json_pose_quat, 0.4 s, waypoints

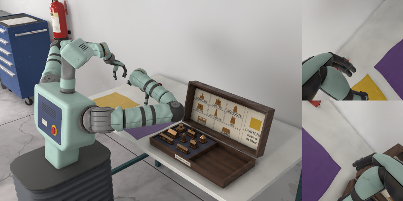R 484 -89 173, 0 0 -100, 100 -1 0, 81, tips 13 -10 103, 18 89 104, 3 90 105. L 477 181 247, 0 0 -100, -100 1 0, 45, tips 12 -10 104, 18 -69 105, 4 -68 105. Base. Camera -559 -1291 953, 59 68 -43, 75 -66 -3
{"right": {"position": [0.484, -0.089, 0.173], "rotation": [0.001, 0.709, 0.705, 0.001], "gripper": 0.081, "thumb": [0.013, -0.010, 0.103], "index": [0.018, 0.089, 0.104], "middle": [0.003, 0.090, 0.105]}, "left": {"position": [0.477, 0.181, 0.247], "rotation": [0.001, 0.704, -0.710, 0.000], "gripper": 0.045, "thumb": [0.012, -0.010, 0.104], "index": [0.018, -0.069, 0.105], "middle": [0.004, -0.068, 0.105]}, "base": [0.000, 0.000, 0.000]}

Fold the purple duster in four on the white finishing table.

{"right": {"position": [0.487, -0.088, 0.157], "gripper": 0.075, "thumb": [0.013, -0.005, 0.105], "index": [0.018, 0.084, 0.106], "middle": [0.003, 0.087, 0.105]}, "left": {"position": [0.483, 0.172, 0.220], "gripper": 0.047, "thumb": [0.013, -0.009, 0.104]}}
